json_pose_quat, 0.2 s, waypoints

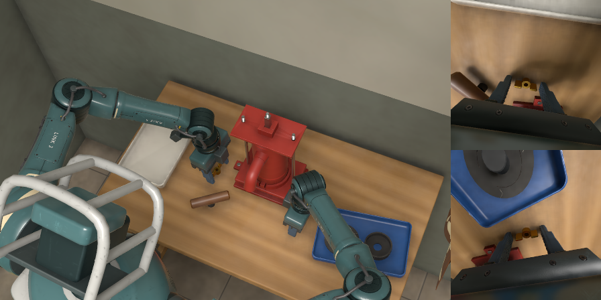R 482 -133 15, -1 10 -99, -99 -11 0, 57. L 490 121 14, 1 -11 -99, 100 6 0, 57. Base. Camera -92 -484 1532, 36 35 -86, 58 -81 -9
{"right": {"position": [0.482, -0.133, 0.015], "rotation": [0.034, -0.745, 0.665, 0.039], "gripper": 0.057}, "left": {"position": [0.490, 0.121, 0.014], "rotation": [0.039, 0.684, 0.727, -0.037], "gripper": 0.057}, "base": [0.000, 0.000, 0.000]}

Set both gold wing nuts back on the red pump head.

{"right": {"rotation": [0.034, -0.742, 0.668, 0.039], "gripper": 0.031}, "left": {"position": [0.490, 0.121, 0.015], "rotation": [0.037, 0.684, 0.727, -0.040], "gripper": 0.031}}
